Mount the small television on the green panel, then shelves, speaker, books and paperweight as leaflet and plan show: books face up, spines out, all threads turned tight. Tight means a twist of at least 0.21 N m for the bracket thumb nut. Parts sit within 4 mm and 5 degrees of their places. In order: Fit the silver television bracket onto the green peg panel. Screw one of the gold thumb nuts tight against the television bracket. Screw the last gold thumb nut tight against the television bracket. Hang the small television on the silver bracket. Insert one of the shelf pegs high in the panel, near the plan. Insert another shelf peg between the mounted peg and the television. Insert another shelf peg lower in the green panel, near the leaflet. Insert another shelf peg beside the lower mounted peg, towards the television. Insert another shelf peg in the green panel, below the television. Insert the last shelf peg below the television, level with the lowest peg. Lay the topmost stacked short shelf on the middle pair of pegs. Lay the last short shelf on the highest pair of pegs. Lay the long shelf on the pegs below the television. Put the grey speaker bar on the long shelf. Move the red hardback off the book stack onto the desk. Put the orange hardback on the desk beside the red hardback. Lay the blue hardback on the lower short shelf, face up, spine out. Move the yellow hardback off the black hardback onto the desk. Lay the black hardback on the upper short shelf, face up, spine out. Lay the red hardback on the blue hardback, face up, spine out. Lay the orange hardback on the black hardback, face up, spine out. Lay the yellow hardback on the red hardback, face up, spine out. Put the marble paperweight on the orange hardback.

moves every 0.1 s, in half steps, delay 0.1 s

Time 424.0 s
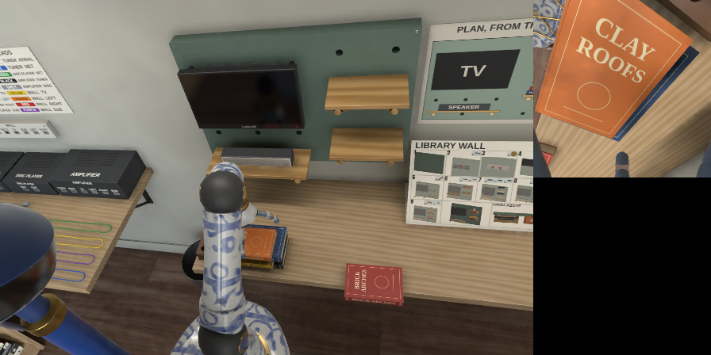C547 R440770433499600500520500598142t500403637i584548637m416549637e454649376

R500524500
hold
hold
hold
Rt500511507i493496506m507496506
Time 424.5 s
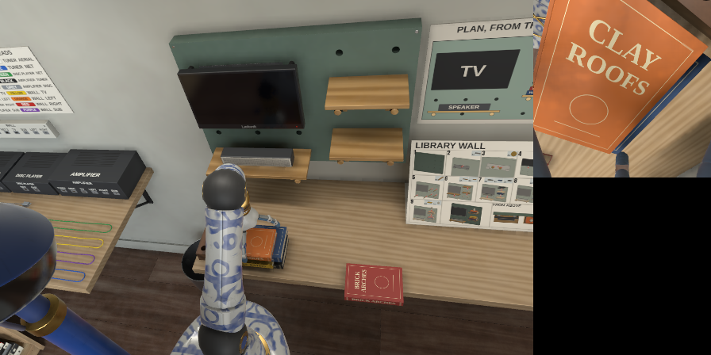C547 R440775433499600500520500598142t500403637i584548637m416549637e454652379

Rt500512507i487493508m513492508
Rt500520510i486492508m514492508
Rt500525510i489494505m511493505
Rt500525509m506497503
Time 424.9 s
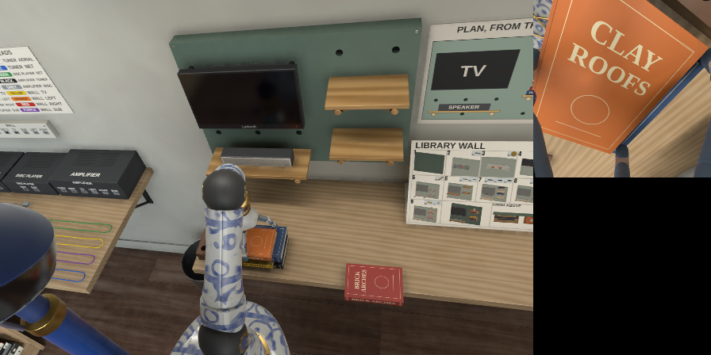C547 R440775433499600500520500598142t500414643i574543644m426543644e454652379

Rt500526508i492494504m507495504
Rt500529507i489488506m510490506
Rt500532505i489484506m511486506
Ri488480506m513481506
